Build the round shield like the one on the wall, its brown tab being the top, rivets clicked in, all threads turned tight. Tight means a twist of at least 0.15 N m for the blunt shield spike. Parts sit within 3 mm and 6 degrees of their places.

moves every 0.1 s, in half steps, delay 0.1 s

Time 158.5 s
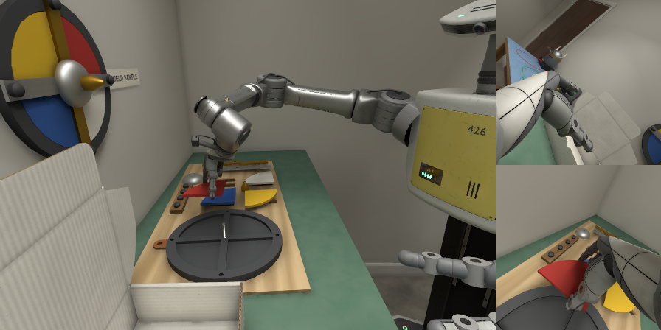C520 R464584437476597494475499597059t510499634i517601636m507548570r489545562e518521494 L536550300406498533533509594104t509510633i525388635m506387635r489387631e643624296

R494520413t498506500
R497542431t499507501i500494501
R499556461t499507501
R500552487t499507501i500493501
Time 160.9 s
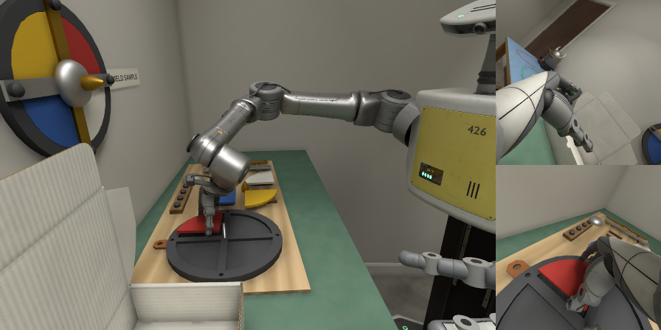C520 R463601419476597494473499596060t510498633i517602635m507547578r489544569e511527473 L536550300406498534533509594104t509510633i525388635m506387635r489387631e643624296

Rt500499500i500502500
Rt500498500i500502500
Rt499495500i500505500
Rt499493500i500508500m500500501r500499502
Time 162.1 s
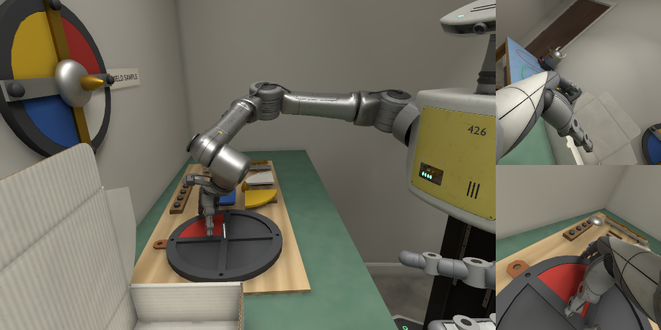C520 R463601419476597494473499596074t509490633i517613634m507547580r489543571e511527473 L536550300406498534533509594104t509510633i525388635m506387635r489387631e643624296

R514498490
R514498490
R512496491
hold
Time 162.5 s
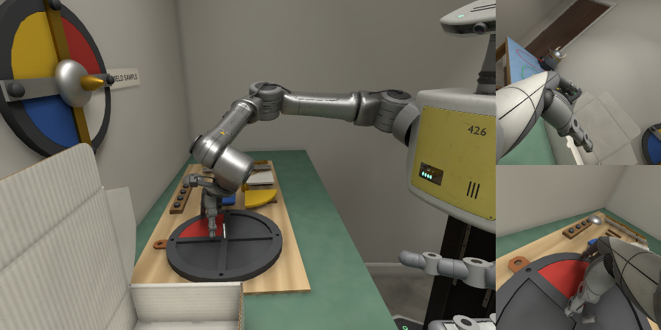C520 R465602418476597494473499596074t509490633i517613634m507547580r489543571e511527472 L536550300406498534533509594104t509510633i525388635m506387635r489387631e643624296

R503486499
R502470501
R502454501
R502444501
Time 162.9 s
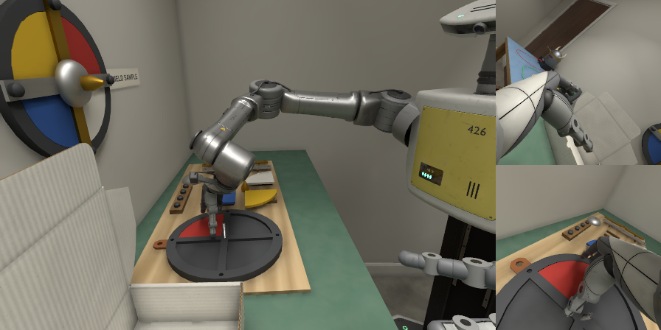C520 R465597417476597494472499596074t509490633i517613634m507547580r489543571e511525471 L536550300406498534533509594104t509510633i525388635m506387635r489387631e643624296

R501452503e505466498
R501474503e504476495
hold
hold
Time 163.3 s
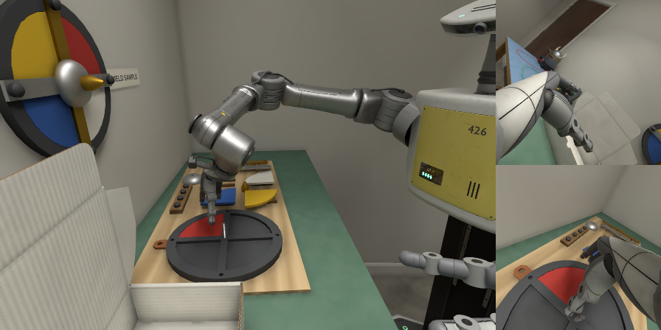C520 R465590417476597494472499596074t509490633i517613634m507547580r489543571e512519472 L536550300406498534533509594104t509510633i525388635m506387635r489387631e643624296

hold
R510476514497494508500
R519456530495488515500
R529448550497482522500
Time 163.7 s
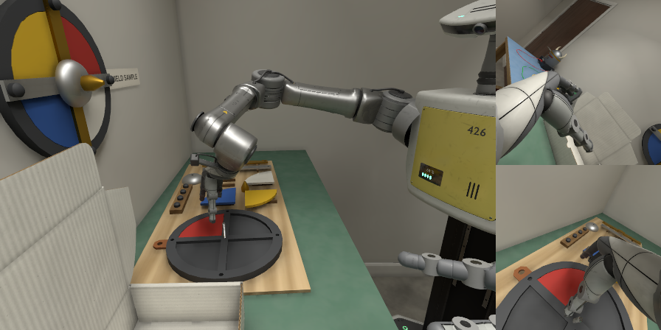C520 R466588418473596493470499595074t509490633i517613634m507547580r489543571e513518474 L536550300406498534533509594104t509510633i525388635m506387635r489387631e643624296

R536456566502480526500
R542474578507480528500
R545488588513482528500
R547498595517482523500
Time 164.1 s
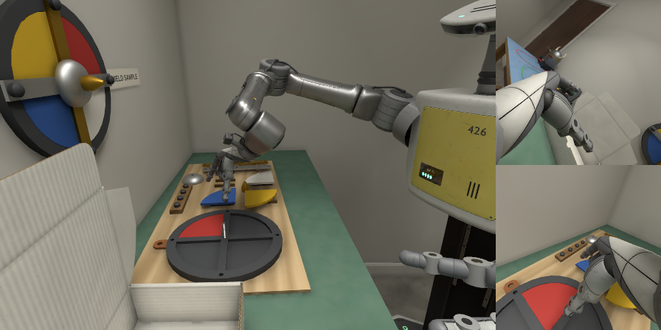C520 R473580432457590490458490590074t509490633i517613634m507547580r489543571e519510490 L536550300406498534533509594104t509510633i525388635m506387635r489387631e643624295

R548500598519480513500
R550498600522480499500
R549498602524482487500
R546498599524482479500
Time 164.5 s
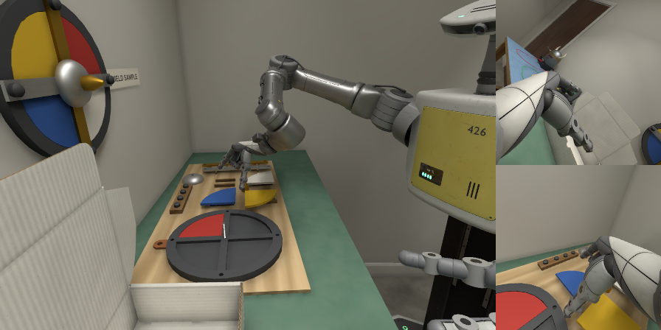C520 R483580453452588495446475580074t509490633i517613634m507547580r489543571e529507508 L536550300406498534533509594104t509510633i525388635m506387635r489387631e643624295

R543498594521480476500
R540496590514480471500
R538496590509480467500
R537496587507480467500
